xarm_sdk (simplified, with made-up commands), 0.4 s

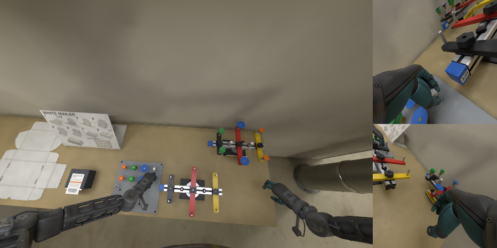R 155 -428 1053, 1 0 -100, 93 38 1, 38, tips 15 20 124, 24 73 126, 6 74 125, -10 40 66. L 244 209 903, 1 1 -100, -87 49 0, 11, tips 15 -34 124, 24 -59 125, 6 -61 125, -10 -40 64. Base. Camera 219 -3 1836, 40 -2 -92, -5 -100 0
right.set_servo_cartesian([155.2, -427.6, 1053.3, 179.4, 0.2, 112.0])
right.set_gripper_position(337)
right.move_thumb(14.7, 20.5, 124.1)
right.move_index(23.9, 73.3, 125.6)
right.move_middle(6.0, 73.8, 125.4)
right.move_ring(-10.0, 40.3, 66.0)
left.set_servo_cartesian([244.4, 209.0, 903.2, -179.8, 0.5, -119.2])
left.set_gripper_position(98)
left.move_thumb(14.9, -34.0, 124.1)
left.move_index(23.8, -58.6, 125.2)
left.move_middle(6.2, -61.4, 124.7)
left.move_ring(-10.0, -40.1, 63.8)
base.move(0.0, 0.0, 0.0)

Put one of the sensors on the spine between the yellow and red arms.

right.set_servo_cartesian([155.3, -427.4, 1053.3, 179.4, 0.2, 112.0])
right.set_gripper_position(336)
right.move_thumb(14.6, 20.7, 124.1)
right.move_index(23.8, 73.8, 125.6)
right.move_middle(6.0, 73.7, 125.4)
right.move_ring(-10.0, 40.1, 66.0)
left.set_servo_cartesian([241.0, 189.1, 971.2, -179.8, 0.5, -125.4])
left.set_gripper_position(0)
left.move_thumb(15.7, -39.5, 122.6)
left.move_index(23.4, -54.9, 124.2)
left.move_middle(6.2, -59.2, 124.3)
left.move_ring(-10.0, -40.1, 60.9)
base.move(0.0, 0.1, 0.0)
